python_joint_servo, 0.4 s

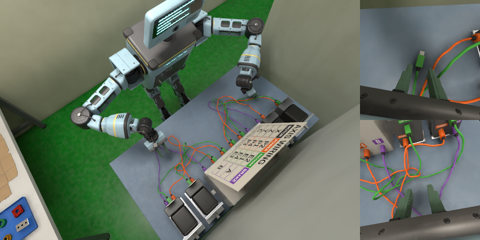R joints 105 83 -91 131 54 -62 57, 469 -370 134, 57 0 -82, 0 -100 0, 31. L joints 119 45 -118 106 64 -86 135, 510 336 55, 18 47 -86, 93 -36 0, 31. Torso joints 438. Base. Camera 808 -450 1198, -37 23 -90, 65 76 -7
right.servo_j([1.837, 1.443, -1.596, 2.281, 0.948, -1.086, 0.997])
right.gripper.move(0.031)
left.servo_j([2.070, 0.778, -2.062, 1.843, 1.126, -1.507, 2.361])
left.gripper.move(0.031)
torso.move(0.438)
base.move(0.000, 0.000, 0.000)

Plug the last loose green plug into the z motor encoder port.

left.servo_j([2.064, 0.781, -2.064, 1.835, 1.119, -1.499, 2.353])
left.gripper.move(0.026)
